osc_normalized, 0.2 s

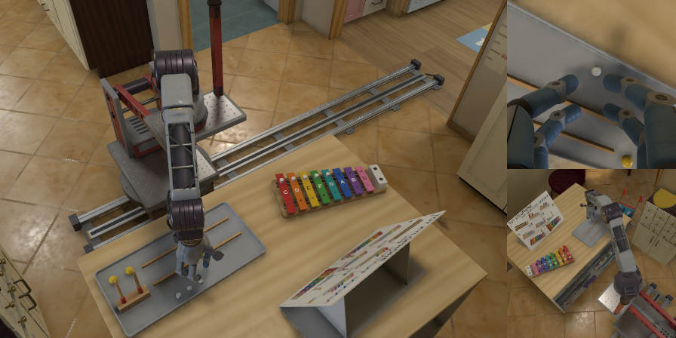R 908 -292 70, 0 1 -100, 50 -87 0, 25, tips 19 -21 146, 18 20 147, -18 20 146, -18 -20 146. Base. Camera 1509 -539 1204, -54 39 -75, 56 83 2

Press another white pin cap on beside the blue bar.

[0.004, -0.041, -0.022, -0.001, -0.009, -0.013, 0.60, 0.000, 0.000, 0.000, 0.000, 0.000, 0.000, 0.000, 0.000, 0.000, 0.000, 0.000, 0.000, 0.000, 0.000, 0.000]
